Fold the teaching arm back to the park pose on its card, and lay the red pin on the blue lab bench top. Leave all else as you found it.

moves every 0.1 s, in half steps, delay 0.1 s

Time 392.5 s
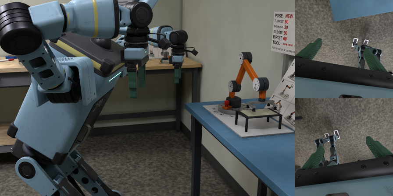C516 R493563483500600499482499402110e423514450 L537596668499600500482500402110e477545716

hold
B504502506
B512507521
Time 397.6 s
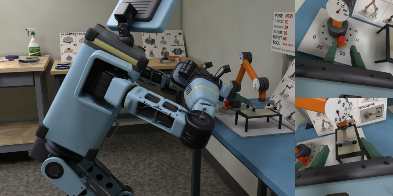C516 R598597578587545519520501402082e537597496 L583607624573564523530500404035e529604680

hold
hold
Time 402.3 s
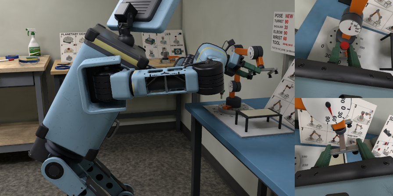C516 R611572582592539493515448416064e548558512 L587602635573564522529500404020e526601690

hold
L498500504
hold
L498500504
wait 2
R489516511504498500500 L486498519497500508500
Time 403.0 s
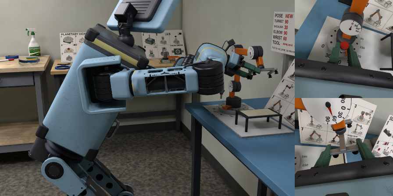C516 R611572582592539493515448416064e548558512 L586602635573564522529500404020e526601690

R483542510512502501500 L474498533496500516500e491484529
R473568509512506503500e502510502 L476500534496502522500e494470536
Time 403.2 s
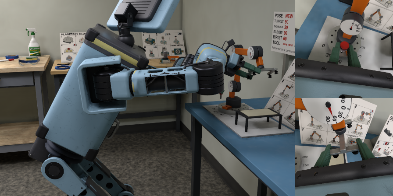C516 R610574583592539493514452414064e548561511 L585602638571567521529500404020e525600693

R463580508506508505500e500484514 L483500526493502523500e496464532
R449576506491506507500e501468522 L485500522493502523500e497464528
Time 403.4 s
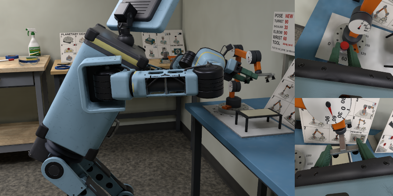C516 R607581584591540492512456411064e548559513 L582602641565573519528501404020e525596696

R443562502481500508500e499460524 L487500523493502523500e495464530
R447534492473492511500e495450511 L489500525493500523500e495464528
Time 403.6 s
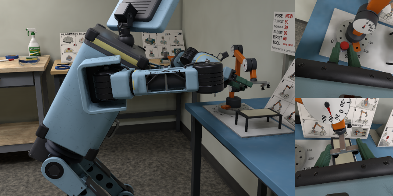C516 R601589585590542489511454412064e548555515 L581602643559579517527501404020e524592700

R456506483468488514500e490452497 L489500525493500523500e493464527
R462488478466488516500 L489502523495502524500e491464527
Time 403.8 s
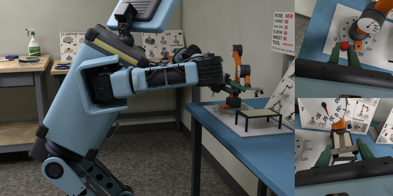C516 R596591584589544488516446418064e547550515 L580603646552584515527501404020e523588702

R464480478466490518500 L491502523495502524500e491466523
R464474480467492520500 L493504525493502523500e489468523
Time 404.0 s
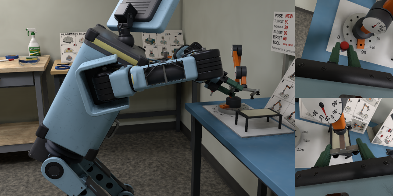C516 R592589582586549486523437426064e546545515 L578603649544589513527501404020e522584705

R464472484469492523500 L495504524493502523500e489468523
R463470488471492525500 L495504524493502523500e492468517
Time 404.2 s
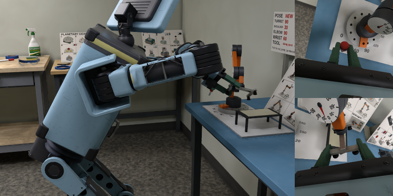C516 R589586581582554482531432434064e545541515 L578603652536593511526501403020e521581707

R465470490473494527500e485452512 L495504524496500522500e492470515
R464468494475496527500e480444518 L495506526496500522500e492472513
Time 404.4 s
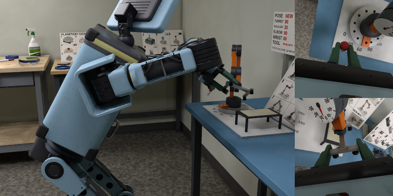C516 R585583580577560479539429441064e543537516 L577604654528596508525501403020e521578709

R464468498477498530500e481450522 L495508524493502523500e493472511
R466468502478500532500e479450528 L496508522493502523500e495474509
